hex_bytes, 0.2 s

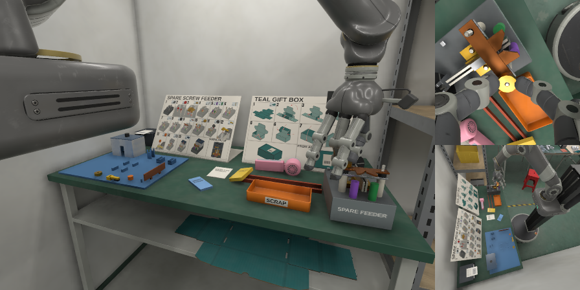R 302 177 499, 0 100 1, -84 0 -54, 18, tips 0 -22 176, 30 96 176, 0 19 178, -30 98 175. Base. Camera 1130, 0 27 96, 100 1 0

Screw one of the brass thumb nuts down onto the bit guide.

8008047F5801815D7BFA6800800800800800800800800800800800800800800800
